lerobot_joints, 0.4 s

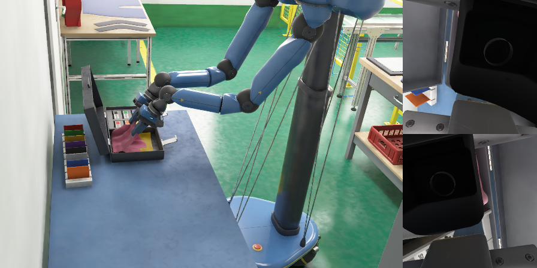R joints -16 21 74 -3 -58 -76, 679 -59 96, 58 12 -80, 81 0 59, 2. L joints -19 23 71 -9 -59 -70, 679 39 95, 59 -7 -81, -81 0 -59, 2. Torso joints 745. Base. Camera 873 1758 1102, -23 -83 -50, -97 22 8
{"right_j1.pos": -15.5, "right_j2.pos": 21.4, "right_j3.pos": 73.6, "right_j4.pos": -2.8, "right_j5.pos": -58.4, "right_j6.pos": -76.2, "right_grip.pos": 2, "left_j1.pos": -19.1, "left_j2.pos": 23.0, "left_j3.pos": 71.2, "left_j4.pos": -8.6, "left_j5.pos": -58.9, "left_j6.pos": -70.1, "left_grip.pos": 2, "t1.pos": 745.1, "forward.pos": 0.0, "left.pos": 0.0, "turn_left.pos": 0.0}

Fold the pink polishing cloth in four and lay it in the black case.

{"right_j1.pos": -16.6, "right_j2.pos": 16.5, "right_j3.pos": 74.3, "right_j4.pos": -4.6, "right_j5.pos": -51.7, "right_j6.pos": -74.3, "right_grip.pos": 0, "left_j1.pos": -20.3, "left_j2.pos": 18.1, "left_j3.pos": 71.9, "left_j4.pos": -11.2, "left_j5.pos": -52.5, "left_j6.pos": -67.2, "left_grip.pos": 0, "t1.pos": 745.1, "forward.pos": 0.0, "left.pos": 0.0, "turn_left.pos": 0.0}
